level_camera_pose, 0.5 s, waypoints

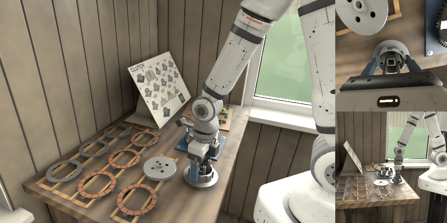R 109 474 549, 0 100 0, 57 0 82, 79. Base. Camera 507, 0 44 90, 100 -1 0
R527618387500600500557500582079 B500500500

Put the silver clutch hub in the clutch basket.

R530602406500600500552500586069
